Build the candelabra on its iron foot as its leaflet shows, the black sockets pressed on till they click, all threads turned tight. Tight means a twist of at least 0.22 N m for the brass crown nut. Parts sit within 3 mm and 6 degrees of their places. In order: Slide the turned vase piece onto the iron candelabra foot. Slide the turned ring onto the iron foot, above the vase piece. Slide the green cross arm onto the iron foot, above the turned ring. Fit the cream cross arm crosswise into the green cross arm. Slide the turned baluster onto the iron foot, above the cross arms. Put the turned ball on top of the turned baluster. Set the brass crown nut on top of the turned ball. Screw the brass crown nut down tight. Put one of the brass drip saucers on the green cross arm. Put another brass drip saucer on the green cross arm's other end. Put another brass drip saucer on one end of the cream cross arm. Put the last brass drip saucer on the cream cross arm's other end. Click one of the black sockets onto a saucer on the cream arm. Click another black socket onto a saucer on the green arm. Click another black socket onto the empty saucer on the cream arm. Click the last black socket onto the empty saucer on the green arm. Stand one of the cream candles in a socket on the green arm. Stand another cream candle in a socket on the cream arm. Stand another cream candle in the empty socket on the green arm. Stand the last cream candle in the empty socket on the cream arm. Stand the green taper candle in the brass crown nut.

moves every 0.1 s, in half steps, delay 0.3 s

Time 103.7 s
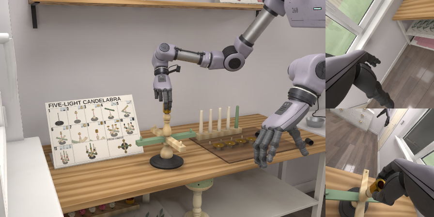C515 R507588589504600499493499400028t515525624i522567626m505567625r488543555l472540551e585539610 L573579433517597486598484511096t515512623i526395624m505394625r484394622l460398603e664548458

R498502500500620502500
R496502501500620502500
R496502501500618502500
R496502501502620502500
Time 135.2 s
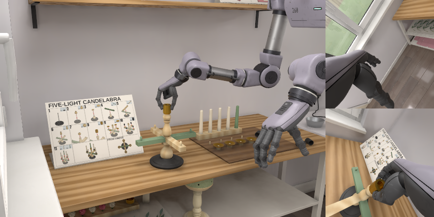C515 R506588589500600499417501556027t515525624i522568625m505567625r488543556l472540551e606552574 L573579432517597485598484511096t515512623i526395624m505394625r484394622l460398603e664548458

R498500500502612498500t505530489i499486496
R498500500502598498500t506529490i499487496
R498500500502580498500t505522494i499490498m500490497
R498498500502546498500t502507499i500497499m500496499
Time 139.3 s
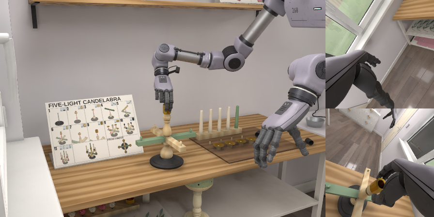C515 R506588590499600500530500404037t515521624i523572626m505573625r489540566l473537559e574536602 L573579433517597486598484511096t515512623i526395624m505394625r484394622l460398603e664548458

R500500500502500498500t501513497i499490498m500493498r500500499l500500499
Rt503528490i499483496m500486494r500500497l500500498
R500500502500504500500t503532489i499482496m500485493l500500497
R500500502500528500500t503528491i499485496m500487495r500500497
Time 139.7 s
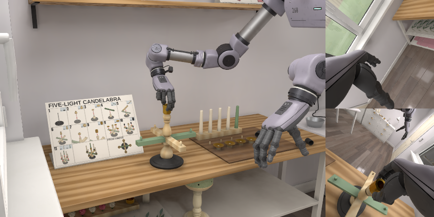C515 R506588590500600499542500409032t515523625i523571625m505569626r489540566l473537559e571535600 L573579433517597486598484511096t515512623i526395624m505394625r484394622l460398603e664548458

R500500502502558500500t504527491m500487495r500500497l500500498
R500500502502584500500t505530489i499483495m500485494l500500498
R500502502500600500500t505533487i498481494m500484493r500500497l500500498
R500502502500608502500t505535486i498480494m500483493l500501498
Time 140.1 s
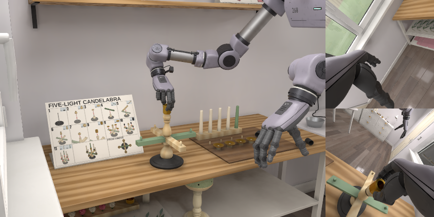C515 R506588590500600500530500404028t513525624i522569625m505568625r489540562l473537556e576537604 L573579433517597486598484511096t515512623i526395624m505394625r484394622l460398603e664548458

R502502500500608502500t505534487r500501497l500501498
R502502500500608502500t505532487i498481494m500484493l500501498
R500502500500606502500t505531488i499482494m500485494r500501498l500501498
R500502500500608502500t504529490i499483495m500486495r500501499
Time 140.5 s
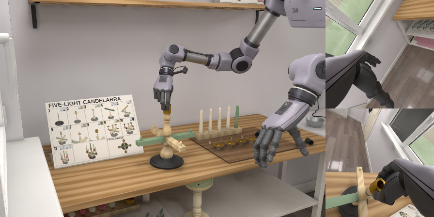C515 R506588590501600501459501409027t514526624i522569625m505568625r488541559l473538554e596543612 L573579433517597486598484511096t515512623i526395624m505394625r484394622l460398603e664548458

R500502500500610502500t504528490i499484495m500487495r500501499l500501499
R500502500502610502500t503527491m500488496r500501499l500501499
R498500500502610500500t503526491i499485496
R498500500502608500500m500489496
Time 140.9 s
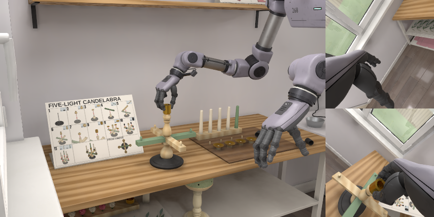C515 R506588589501600499407500464027t515525624i522568625m505567625r488542556l472539551e609550600 L573579433517597486598484511096t515512623i526395624m505394625r484394622l460398603e664548458

R498500498502604500500t503526492i499486496
R498500498504594499500t504527491
R498500500504574499500t503521494i499489497m500492497
R498500500502542500500t502508498i500497499m500497499
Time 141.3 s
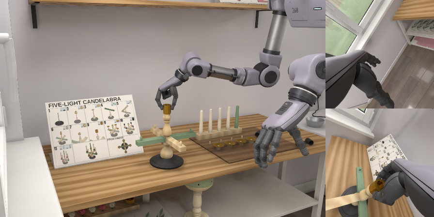C515 R506588589500600499409501542028t514525624i522568625m505567625r488543556l472540551e608552578 L573579433517597486598484511096t515512623i526395624m505394625r484394622l460398603e664548458

R498500500502518500500t501500500i500501500m500501500
Rt501500500
R500500500t501500500i500502500m500501500
Rm500501500
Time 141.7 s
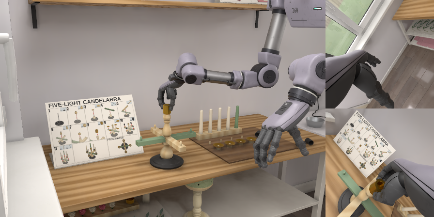C515 R506588589500600499435500576030t513523624i522568625m505568625r488543556l472540551e603551571 L573579433517597486598484511096t515512623i526395624m505394625r484394622l460398603e664548458

Rt501499500i500503500m500503500
Rt501495500i501506500m500506500r500499503l500499502
Rt502495500r500499505l501498505
Rt501497500r500499505l501498507
Rt501500500r500499506
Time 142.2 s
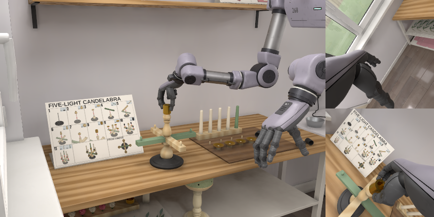C515 R506588589500600500436500577035t514521624i523571625m505571625r488543556l472540551e603551571 L573579433517597486598484511096t515512623i526395624m505394625r484394622l460398603e664548458

Rt500501500r500499505l500500504
Rr500499504
hold
hold
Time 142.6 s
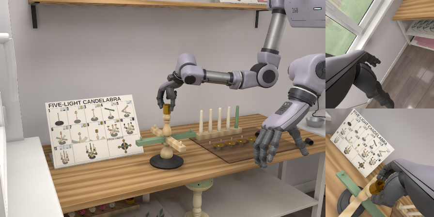C515 R506588589500600500436500577043t515517624i523576625m505575625r489541563l473538558e603551571 L573579433517597486598484511096t515512623i526395624m505394625r484394622l460398603e664548458

Rt500503500i500497500m500496500r500500501
Rt500505500i500496500m500495500
Rm500495500
Rt500504500i500496500m500495500
Rt500499500i500496500
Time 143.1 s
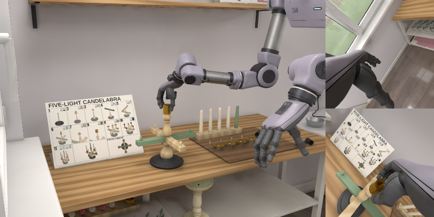C515 R506588589500600500436500577039t515519624i523574625m505573625r489540566l473538559e603551571 L573579433517597486598484511096t515512623i526395624m505394625r484394622l460398603e664548458

Ri500496500
Rt501514497i500496499m500494498r500500499l500500499
Rt502528492i499490497m500488495r500500497l500500497
Rt503534488i499486496m500484493
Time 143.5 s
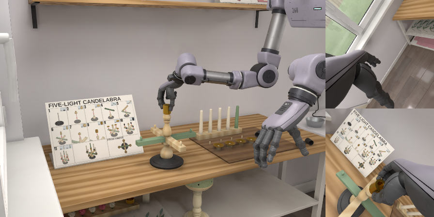C515 R506588589500600500436500577033t515521624i522569625m505568626r489540566l473538559e603551571 L573579433517597486598484511096t515512623i526395624m505394625r484394622l460398603e664548458

R498498500t503530489i499487496m500485493r500500497
Rt504536486i499484495m500482492r500500497l500500498
Rt504537484i499483494m500481491l500500498
R498498500500512500500r500500497l500500498
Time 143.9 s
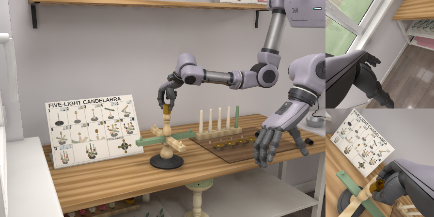C515 R506589589500600500436500577028t515525624i522567625m505568625r489540563l473538556e603551571 L573579433517597486598484511096t515512623i526395624m505394625r484394622l460398603e664548458

R498498500500534500500l500501498
R498498500500550500500r500501497l500501498
R498498500500556500500
R498498502500558500500t507537484m500480491r500501498l500501498
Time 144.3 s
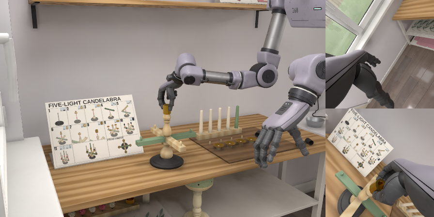C515 R506589589500600500445500583027t514525624i522567624m505568625r489540560l473538554e601550569 L573579433517597486598484511096t515512623i526395624m505394625r484394622l460398603e664548458

R498498502500558500500
R498498502502544500500i499484495r500501498
R498498500502524500500
hold
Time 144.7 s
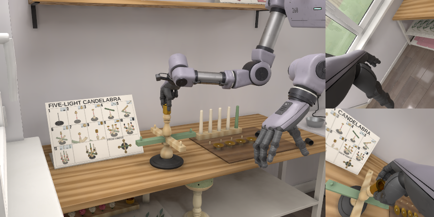C515 R506589589500600499483501599027t512525624i522567624m505568625r488542557l472539552e592547566 L573579433517597486598484511096t515512623i526395624m505394625r484394622l460398603e664548458

Rt511537484r500501500l500501499
hold
hold
R498498502500524500500
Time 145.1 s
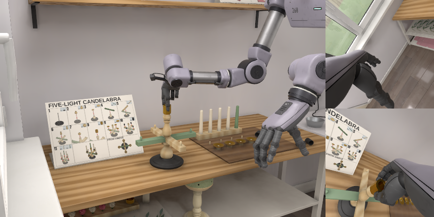C515 R506589589500600500493500600027t511526624i522567624m505568625r488543556l472540551e589546566 L573579433517597486598484511096t515512623i526395624m505394625r484394622l460398603e664548458

R498498502500546500500
R496498503500556500500
R496498503500554500500
R498496502500536500500
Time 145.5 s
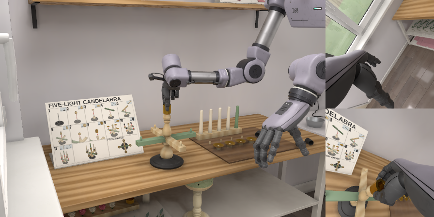C515 R506589589500600500509500600027t513525624i522567624m505568625r488543556l472541550e585544566 L573579433517597486598484511096t515512623i526395624m505394625r484394622l460398603e664548458

Rt511537484
R498498500
hold
hold
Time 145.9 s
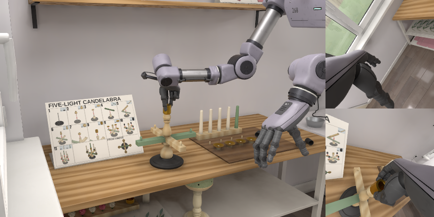C515 R506589590500600500534500594027t512526624i522566624m505568625r488543556l472541550e579541566 L573579433517597486598484511096t515512623i526395624m505394625r484394622l460398603e664548458

Rt509529490i499488497m500484494
Rt503510498i500496499m500494498
Rt500499500i500501500m500501500
hold
R500498500i500501500
Rt501500500i500501500m500500499
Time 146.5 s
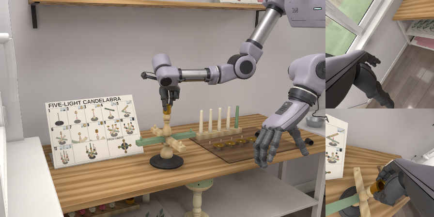C515 R505589590500600500534500594029t512524624i522567625m505570625r488543556l472541550e578541566 L573579433517597486598484511096t515512623i526395624m505394625r484394622l460398603e664548458

Rt500498500i500503500m500502500
Rt501492499i501508500m500506499r500499503l500499502
Rt502492500i501508501m500507500r500498506l501498505
Rt502495500m500504500r500497507l501498506
R500500500500496500500t502500501i500501500m500500501r500498506l500498506
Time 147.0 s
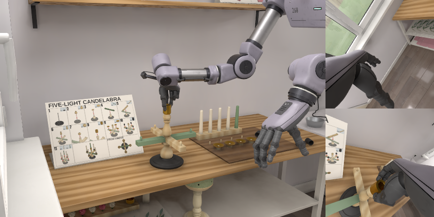C515 R505588590500600500534500594037t512521624i523572625m505573625r488543556l472540551e578541566 L573579433517597486598484511096t515512623i526395624m505394625r484394622l460398603e664548458

R502500500500478500500i500499500m500499500r500499504
R504502499500454500500l500500503
R506504497500434500500
R502502498500420500500r500500501l500500501
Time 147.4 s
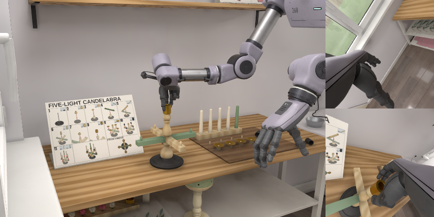C515 R505588590500600500528500596045t514516624i523576625m505577626r489540564l473538558e580542566 L573579433517597486598484511096t515512623i526395624m505394625r484394622l460398603e664548458

R500500500500414500500
R502500500500418500500
R502500500500428502500
R500500500500442502500
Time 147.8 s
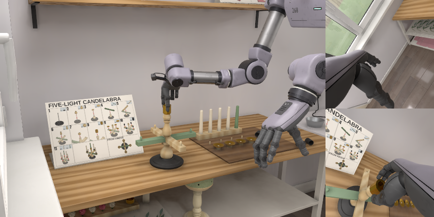C515 R506588589501600500473500596044t515517624i523576625m505576625r489540566l473538560e594548567 L573579433517597486598484511096t515512623i526395624m505394625r484394622l460398603e664548458

R500500500500464502500
hold
R500500500498498500500
R500500500
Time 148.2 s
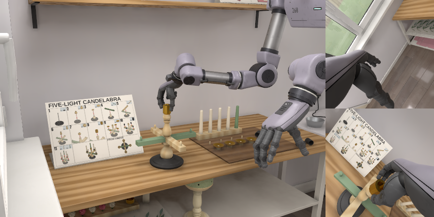C515 R506588589500600501436499577044t515517624i523576625m505576625r489540566l473538560e603551571 L573579433517597486598484511096t515512623i526395624m505394625r484394622l460398603e664548458

hold
Rt500502500i500498500m500499500
R500500500500502500500t500505500i500495500m500495500
Rt500507500i499493500m500494500
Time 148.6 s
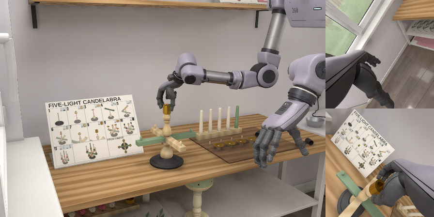C515 R506588589500600500435500576044t515517624i523576625m505576625r489540566l473538560e603551571 L573579433517597486598484511096t515512623i526395624m505394625r484394622l460398603e664548458

Rt500509500i499492500m500492500
Rt500510500m500491500
Rt500498500i500499500m500495500
Rt501508498i500495499m500497499
Rt503525492i499487496m500491495r500500498l500500498
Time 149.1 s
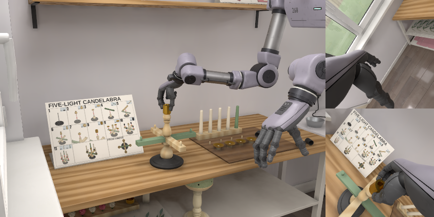C515 R506588589500600500436500577031t515523625i522569626m505569625r489540566l473538560e603551571 L573579433517597486598484511096t515512623i526395624m505394625r484394622l460398603e664548458

Rt504539484i498480493m500484492r500500497
Rt505542481i498478492m500482491l500500497
R500498500500504500500m500481492r500500497
R498498500500518500500t506541482r500500497l500500498
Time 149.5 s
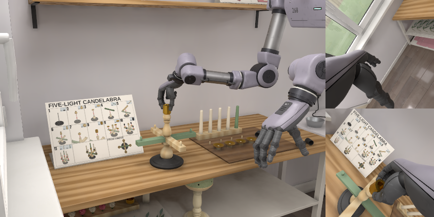C515 R506588589500600500436500577027t514525624i522567625m505567625r489540564l473538558e603551571 L573579433517597486598484511096t515512623i526395624m505394625r484394622l460398603e664548458

R498498502500536500500t506540482l500500498
R498498502500544500500t507540483m500481492r500500497l500500498
R498498502500546500500t509538484i498480493m500482492l500500498
R500498502500546498500t512537485i498481494r500501497l500501498
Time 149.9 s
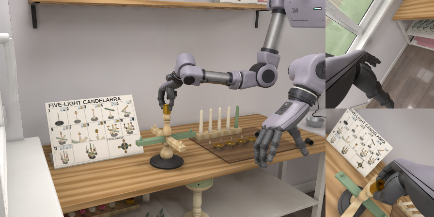C515 R506588589500600500446500584027t511525624i522567625m505568625r489540561l473538556e601550569 L573579433517597486598484511096t515512623i526395624m505394625r484394622l460398603e664548458

R500498502502544498500t513535486i499483494m500483493l500501498
R500498502502528500500t514534487m500484493r500501498l500501498
R500498502500512500500t514533488i499484495m500484494r500501499
Rt515533488m500485494r500501499l500501499
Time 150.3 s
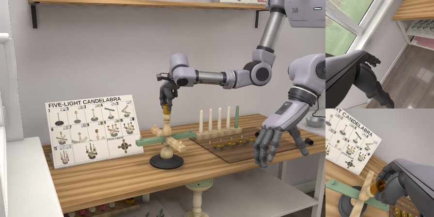C515 R506588589500600500476500597027t508525624i522566625m505568625r488541557l473538553e593548567 L573579433517597486598484511096t515512623i526395624m505394625r484394622l460398603e664548458

R500498500r500502499
R500498500500506500500t515533488i499485495l500501499
R498500500500526500500
R498500500500544500500
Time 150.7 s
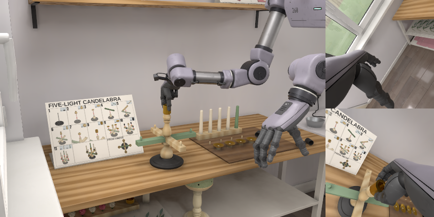C515 R506588589500600500480500598027t509525624i522566625m505568625r488542556l472539551e592547566 L573579433517597486598484511096t515512623i526395624m505394625r484394622l460398603e664548458

R496498501500534500500
Rt515534487i498483495
hold
R498498500500504500500t516535487m500484494
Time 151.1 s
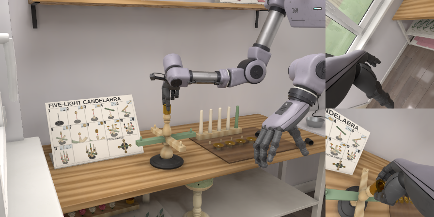C515 R506588589500600500500500600027t510525624i522566625m505568625r488543556l472540551e588545566 L573579433517597486598484511096t515512623i526395624m505394625r484394622l460398603e664548458

R500500500t508533487m500484493
hold
Rt504525492i499488496m500488495
Rt502509498i500496499m500496499
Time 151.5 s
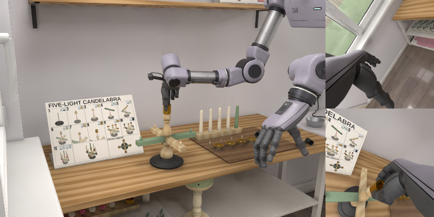C515 R506588589500600500501500600027t518525624i522566625m505568625r488543556l472540551e587545566 L573579433517597486598484511096t515512623i526395624m505394625r484394622l460398603e664548458

Rt501500500i500501500m500500501
Rt501499500m500501500
Ri500501500
Rt501500500i500501500m500501499
Rt500498500i500503500m500503500
Rt499494500i501507500m500507500r500499503l500499502
Rt498495500m500506500r500497506l501498505
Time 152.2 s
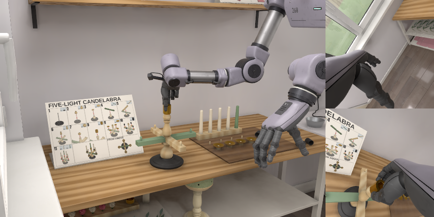C515 R506588590500600500502500600032t518522625i522568626m505570625r488543556l472540551e587545566 L573579433517597486598484511096t515512623i526395624m505394625r484394622l460398603e664548458

Rt498498500i500504500m500502500r500497507l501498507
R500498500500498500500t498500500r500498506l500499505
R500488500500486500500t499499500i500502500m500500499r500500504l500500504
R500478500500474500500t499499500m500501500r500500503
R502470500500466500500
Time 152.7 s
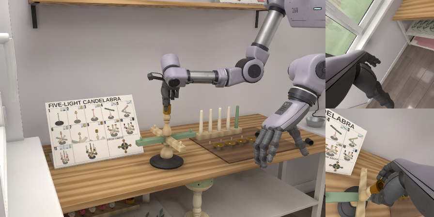C515 R506588589500600500502500600042t516518625i523575626m505576625r489540562l473538557e587545566 L573579433517597486598484511096t515512623i526395624m505394625r484394622l460398603e664548458

R502468502500462500500t499499500
R511476504500468500500t500496500i500504500m500504500
R522490508500480502500t500492500i501507500m500507500
R542514517502494502500t500490500i501510500m500510500
